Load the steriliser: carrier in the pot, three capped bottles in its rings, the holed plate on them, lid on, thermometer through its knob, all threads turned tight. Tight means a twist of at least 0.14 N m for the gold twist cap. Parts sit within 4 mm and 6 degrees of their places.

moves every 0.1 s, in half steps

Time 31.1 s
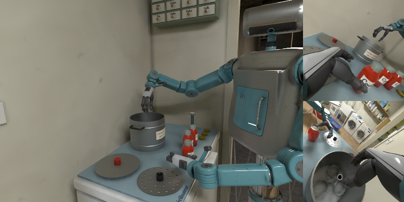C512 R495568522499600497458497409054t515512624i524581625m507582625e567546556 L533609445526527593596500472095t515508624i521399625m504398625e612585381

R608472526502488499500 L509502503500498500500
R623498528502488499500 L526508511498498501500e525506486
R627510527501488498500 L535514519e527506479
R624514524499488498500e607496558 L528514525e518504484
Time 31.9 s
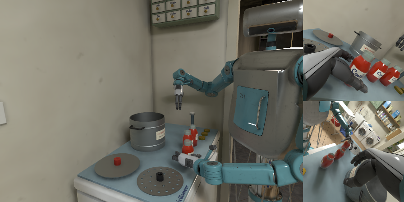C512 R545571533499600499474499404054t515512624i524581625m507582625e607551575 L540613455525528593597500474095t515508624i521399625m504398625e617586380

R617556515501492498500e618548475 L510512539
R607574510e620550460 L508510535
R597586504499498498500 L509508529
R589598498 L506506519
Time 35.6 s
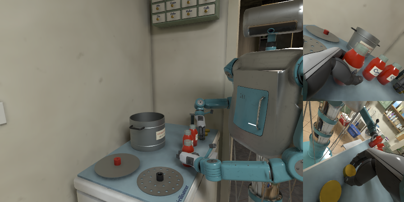C512 R579623533500600500477500403041t515517625i523574626m507572626e650568552 L543616463525528593596500474043t516483624i521424625m504428625e618587385

Rt501516497i499491498m499496498 Lt500495500m500505500
Rt501522496i499488498m499494497 Lt500495500m500505500
Rm499493498 Lt500495500m500505500
R498488501m500492498 Lt500495500m499500500
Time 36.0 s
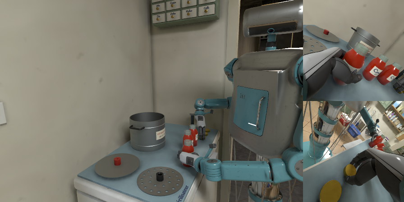C512 R578622533500600500477500403037t515520624i523572626m506572625e650568552 L543616463525528593597500474035t516478625i521423625m504432626e619587385

R491466505500498500500e490498509 Lt499495500
R484436509500496500500i499488497e480492523 Lt500492498i500506499m500504498
R475406514500494500500e468484539 L499502498499500498500t501482495i500513498m501509497
R469388515500492500500t502521495i499487497m500491497e454480549 Lt503473490i500519495m501513495
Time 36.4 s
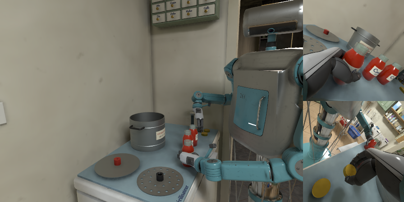C512 R575607535499600500480500402037t515520624i524572626m506572625e647566557 L543616463525528593597500474026t516472623i521429624m504433625e619587385

R467380516499490498500t503524494i499486497m500490497e443476553 L498500499t502476492i499516497
R465382500499480498500t503527492i498485496m500489496e425466562 Lt502477493i499514497m500513496
R456394471500462500500e396450573 Lt502479494
R456420442500448500500t503526493e378444568
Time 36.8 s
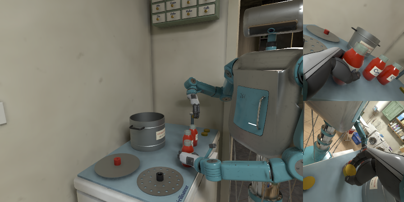C512 R566584532499600500501500400036t515520624i524572626m507571625e631559570 L543616463525528593597500474023t516470622i521431624m504435625e618587385

R461458426498442501500
R468486420498442499500
R473496423498444499500e382468504
R476500426498448501500e389488483
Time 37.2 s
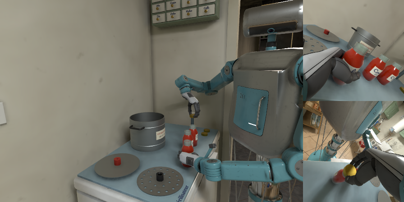C512 R560580516500600500541500409036t515520624i524572625m507571625e605549576 L543616463525528593597500474023t516470622i521431624m504435625e618587385

R476502426498450501500
R475502424498448501500
R468500405498436501500
R462500386499422502500e362518380
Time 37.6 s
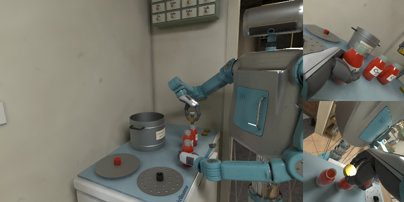C512 R554581498501600499575499434036t515520624i524572625m507571625e582556562 L543616463525528593597500474023t516470622i521431624m504435625e618587385

R458500375499414502500e359478377
R459500377501414502500e372450371
R460500378500416500500e390436362
R461502382498418501500e410426358
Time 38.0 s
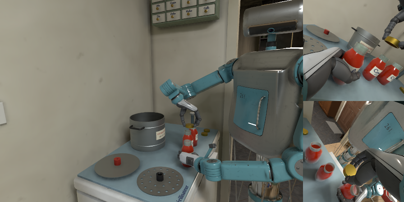C512 R546581472501600500600499491036t515520624i524572625m507571625e555548534 L543616463525528593597500474023t516470622i521431624m504435625e618587385

R468510399499430502500e436430371
R474516420499446502500e464446392
R483524451499466502500e483466430
R491530476499482502500e491478463
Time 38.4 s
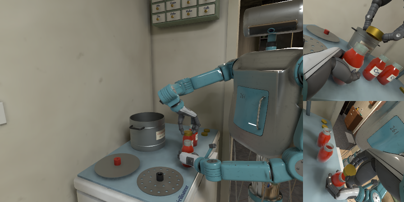C512 R541585457500600500597500525036t515520624i524572625m507571625e546537512 L543616463525528593597500474023t516470622i521431624m504435625e618587385

R495528491e496488487
R499518498498498501500e497494497
R500510500e498494501
R500506500e498492501
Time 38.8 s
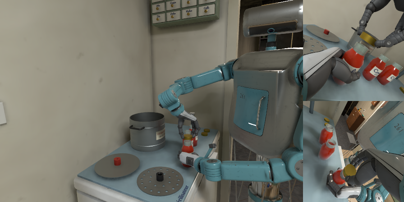C512 R540588457500600499596500527036t515520624i524572625m507571625e545535510 L543616463525528593597500474023t516470623i521431624m504435625e618587385

hold
Lm500512495
Rt504526493
hold
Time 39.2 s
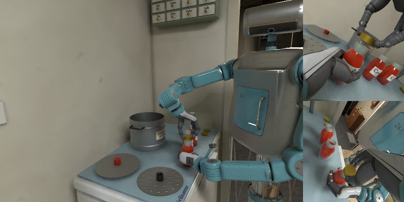C512 R540589457500600499596500527036t515520624i524572625m507571625e545534510 L543616463525528593597500474023t516470623i521431624m504435625e618587385

hold
R499508498
R497516497e498496492
R498518499e496492493
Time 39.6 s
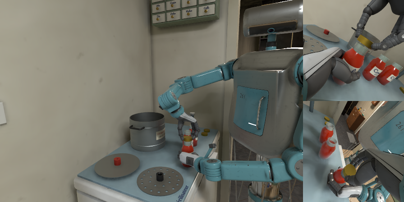C512 R540591456500600499596500527036t516520624i523572625m507571625e545534509 L543616463525528593597500474023t516470623i521431624m504435625e618587385

R500514500e496494495
R500514500e499498496
R500514500500504500500e501504498
R500510500500524500500
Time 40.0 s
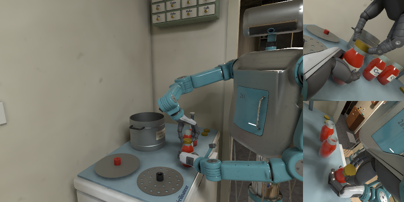C512 R540593456500600499597500525036t516520624i523572625m507571624e545533509 L543616463525528593597500474022t516470623i521431624m504436625e618587385

R500504500500546500500
R498504501500566500500
R498504501500580500500
R498504501500592500500
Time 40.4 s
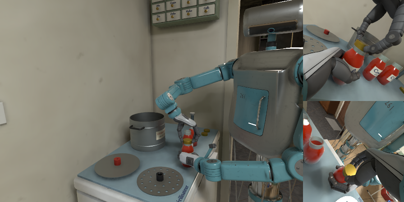C512 R540594456500600500597500476036t516520624i523572625m507571624e546536518 L543616463525528593596500474022t515470622i521431624m504435625e618587385

R498504501500600500500
R498504501500606500500
R499504502501608502500
R499502502501606502500e532496586
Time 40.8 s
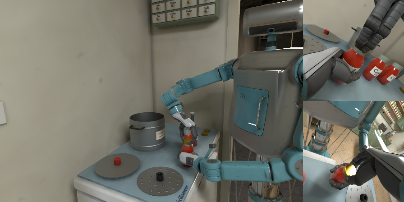C512 R540594456499600501554501416036t516520624i523572625m507571624e551539536 L543616463525528593596500474022t515470622i521431623m504435625e618587385

R499502502500606500500 Lt502479493i500512498m501512494
R498502501498602501500
R498502501498596501500e521494542
R500504500500592500500t501527493m499491498
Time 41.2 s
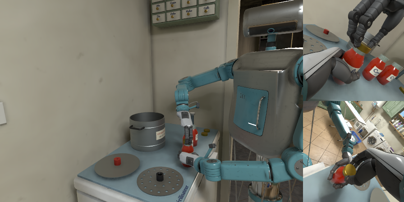C512 R539594456500600501487501401036t516520624i523571625m507571624e557537548 L543616463526528593596499474022t515470622i521431624m505436625e618587385

R500504500500594500500
R498502501501598502500
R498502501501604502500
R496502499499602502500
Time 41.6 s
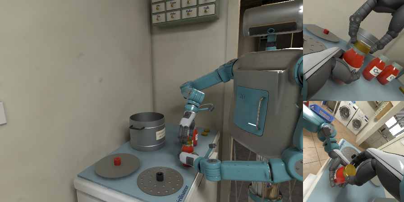C512 R540594456501600501426501433036t514520624i523571625m506571625e559545547 L543616463526528593596499474022t515470622i521431624m505436625e618587385

R496502499499594502500
R496502501501582502500
R498502501501568502500e494532439
R498502501501548502500
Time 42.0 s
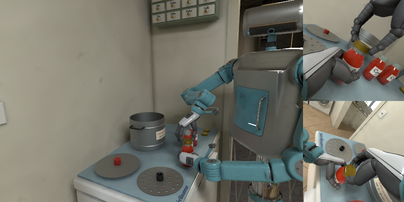C512 R539594456500600500402500481036t514520624i523571625m506571625e559555535 L543616463526528593596499474022t515470622i521431624m505436624e618587385

hold
hold
R498502501502502499500
Rt505527493m500490497
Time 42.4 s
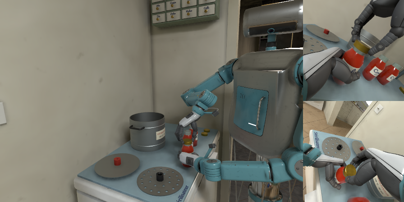C512 R539594456500600501401500486036t514520624i523571625m506571625e559556532 L543616463526528593596499474022t515470622i521431624m505436624e618587385

hold
Rt504521496i499489498m500492498
Rt501507499i500496499m500497499
Rt499500500i500501500m500501500
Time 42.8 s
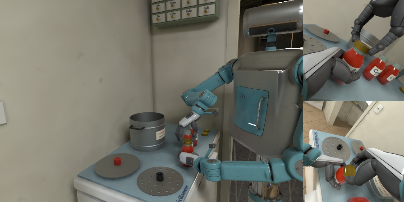C512 R539594456500600501401500486038t514518625i524571625m506571625e559556532 L543616463526528593596499474022t515470622i521431624m505436624e618587385

Rt499499500i500502500m500502500
Rt499499500i500503500m500503500
Rt500499500i500503500m500503500 Lt503480495m500513494
Rt500496499i500506500m500506500
Rt501497499
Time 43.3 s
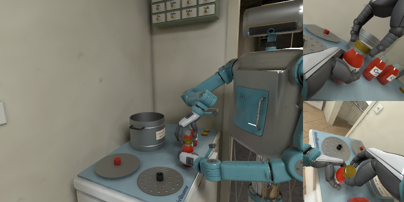C512 R539594456500600501401500487045t513515624i524575625m506575625e559556532 L543616463525528593596499474023t515471622i521431624m504436624e618587385

Rt502498499m500504500
Rt502500500 Lt502478493m500512494
R500500500500496500500
R500500500500476500500t500501500
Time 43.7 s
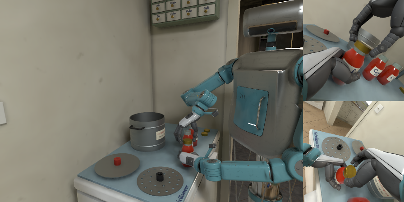C512 R539594456500600501401500486051t515513624i524579625m507579625e559556532 L543616463525528593596500474022t516470622i521431624m504436624e618587385

R500500500500454500500t500501500
R500500500499434498500
R500500500499422498500
R500500500499410498500e502444562
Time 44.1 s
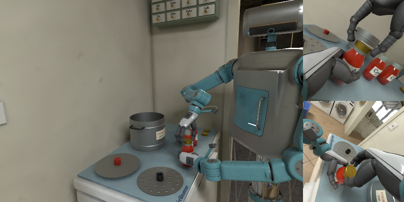C512 R539594456500600502416501445050t515514624i524579625m506579625e559550542 L543616463525528593597500474022t516470622i521431624m504436624e618587385

R500500500499400498500
R500500500498400499500
R500500500498406499500e483442513
R500498500498410499500
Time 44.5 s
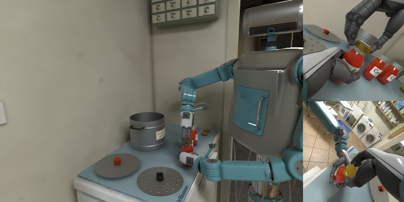C512 R540595456500600502472502404050t515514624i524579625m506579625e557538549 L543616463525528593597500474022t516470622i521431624m504436624e618587385

R498498501498412499500
R499500498500410500500
R502500499500404500500
R502498499499398498500
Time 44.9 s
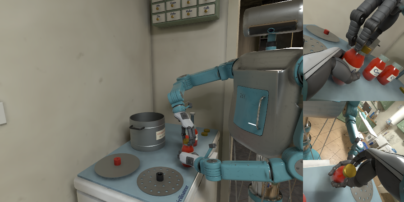C512 R539594456499600501536502407050t515514624i524579625m506579625e552534543 L543616463525528593597500474022t516470622i521431624m504436624e618587385

R502498499499394498500
R502500499499394498500
R502500501500394500500e473494408
R502500501500398500500
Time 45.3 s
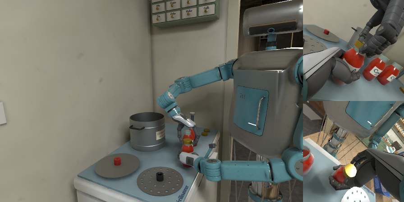C512 R540594456500600500590500457050t515514624i524579625m506579625e547535525 L543616463525528593597500474022t516470622i521431624m504436624e618587385

R501500502500406500500e483478415
R499500502500416500500
R499500502501432502500
R500500500501450502500 L501502502
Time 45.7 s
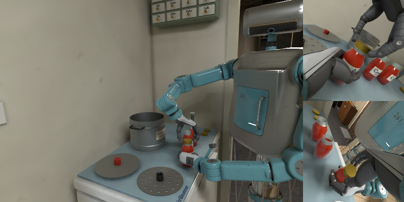C512 R540594456500600499599500516050t515514624i524579625m506579625e544532511 L543616463525528593597500474022t516470622i521431624m504436624e618587385

R500500500501474502500 Lt502480494m501512494
hold
hold
hold
hold
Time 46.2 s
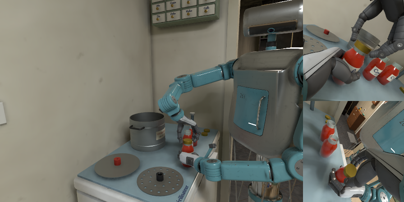C512 R540594456500600500596500527050t515514624i524579625m506579625e544532508 L543616463525528593597500474022t516471622i521431624m504436624e618587385

hold
R501502502
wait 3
Rt500505500i500496500m500496500
Ri500495500
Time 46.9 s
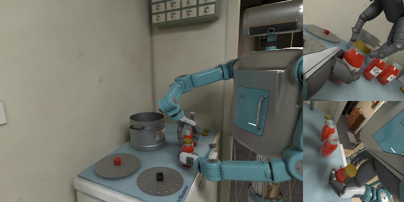C512 R540594456500600499596500527046t515516624i524577625m506577625e544532508 L543616463525528593597500474022t516471622i521431624m504436624e618587385

Rm500495500
Rt500504500i500495500m500496500
Rm500496500
Rt500501500i500499500m500499500
Rt501511499i499496499m500496499
Rt501521496i499491498m500491497
R498500501500508500500t502526493i499488497m499488496
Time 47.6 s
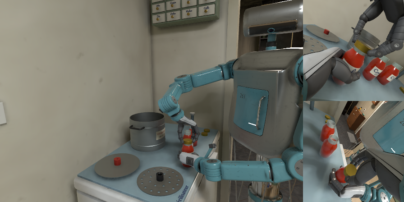C512 R540594456500600499596500527038t515520624i524573625m507573625e544532508 L543616463525528593596500474022t516471622i521431624m504436624e618587385

R500500500500528500500
R500500500500550500500t502525493i498486497m499486496e500502535
R501500498500566500500m500486496
R499500498500578500500
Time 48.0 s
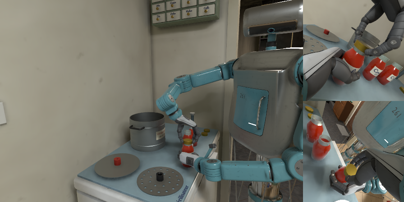C512 R540595456499600500600501496036t515521624i524572625m506572625e545533515 L543616463525528593596500474022t516471622i521431624m504436624e618587385

R499500498500588500500e510506576
R499500498500594500500
R499500498500598500500
R499500498500598500500e525496584
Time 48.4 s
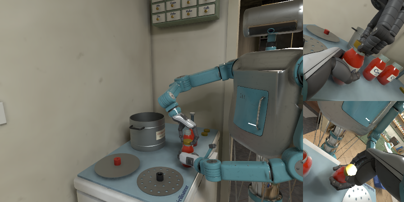C512 R540595456499600501576501435036t515521624i524572625m506572625e548534532 L543616463525528593597500474022t515471622i521431624m505436624e618587385

R499500498498598501500
R498500499498598501500
R498500499500592500500
R497500497499588498500e520498538
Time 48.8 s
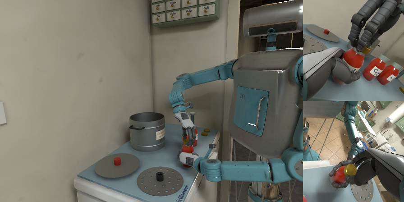C512 R540595456500600501517501401036t515521624i524572625m506572625e553532545 L543616463525528593596499474022t515471622i521431624m505436624e618587385

R497500497500590500500e529538529
R498500499500592500500
R496500499500596500500
R493500498501598502500
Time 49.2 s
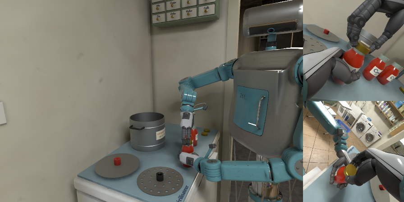C512 R540595456501600501454502411036t515520624i524571625m506571625e558540549 L543616463525528593596499474022t515471622i521431624m505436624e618587385

R493500498501596502500
R494500500501590502500
R496498499501578502500t503527493m500489497
R496500501502568501500e490530445
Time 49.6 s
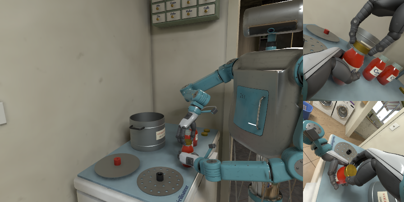C512 R540595455501600500411501455036t512520624i524570625m506571625e559550540 L543616463526528593596499474022t516470622i521431624m505436624e618587385

R496500501502556501500
R496500501502544499500t508527493i499489498m499488496
R496500501502528499500
Rt510527493
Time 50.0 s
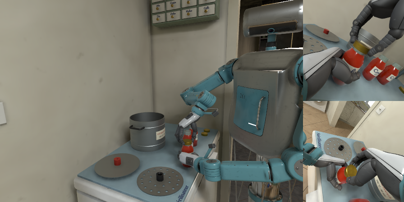C512 R539595455501600499401501484036t510520624i525570625m506572625e558554533 L543616463526528592596499473022t516470622i521431624m504437624e618587385

hold
Rt511527493i497490497
hold
Rt512528492 Lt501489498i499507499m500507497
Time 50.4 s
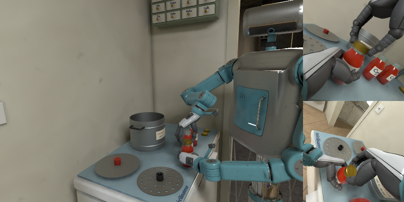C512 R539595455501600500401501485036t510520624i524570625m506572625e558554532 L543616463526528592596499473022t516470622i521431624m504437624e618587385

Lt500499500i500501500m500501500
Lt500501500i500499500m500499500
Lt500501500i500498500m500497500
Lt500501500i500499500m500496500
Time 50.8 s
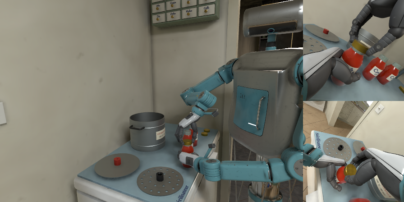C512 R539595455501600500401501485036t518520624i524572625m506571625e558554532 L543616463526528592596499473026t515473623i521428624m504436624e618587385

R497500503 Lt500501500i500499500m500496500
Rt501526493i498486497 Lt500509501i500492501m500488501
Lt500519501i500483501m500483501
Lt500525501i500475500m500479501
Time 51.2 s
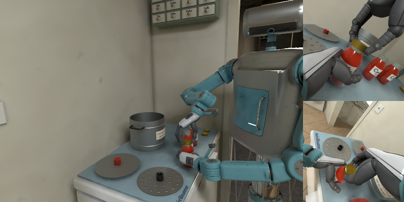C512 R539595455501600500401501486036t521520624i523572625m506570625e558554532 L543616463526528592596499473044t515481624i521420625m504425625e618587385

Rt499526493i499486497 Lt500522501i500471498m500480501
Lt500515501i500476496m500480500
Rt497526493 Lt500511500i500494500
Li500501501
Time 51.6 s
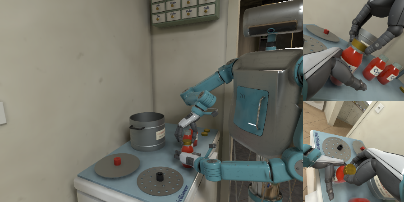C512 R539595456501600500401501486036t520521624i523572625m506571625e558554532 L543616463525528593596499474095t515505625i521390623m504401625e618587385

Li500503501
Li500501500
R500500500
hold
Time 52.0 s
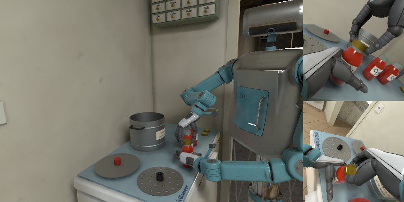C512 R539595456501600500401501486036t518520624i523572625m506571625e558554532 L543616463525528593596499474096t515508624i521394624m504398625e618587385

Rt499526493i499487497
R500490500 Li500502501
R500468500e489482497 Li500503501
R498440501e481472491 Li500504501
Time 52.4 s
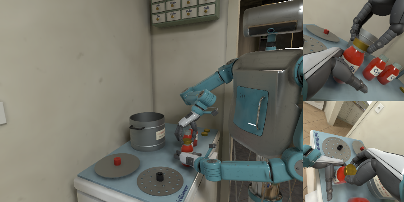C512 R539593456501600501401501486036t516520624i524572625m506571625e557553532 L543616463525528593596499474096t515508624i521396625m504398625e618587385

R498410499e475464487
R499392498e464442484
R499376498e451402483
R497370503e451368496
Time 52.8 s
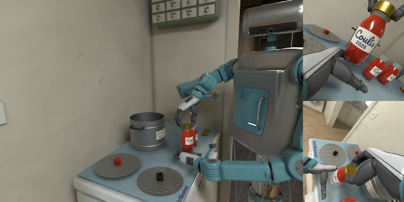C512 R539572456501600500401501486036t516521624i524572625m506571625e550540529 L543616463525528593596499474095t515508624i521399625m504398625e618587385

R490368509500498500500e465350515
R475382528500490500500e492376542
R453404554500480500500e519426578
R433434576499472498500e541468603
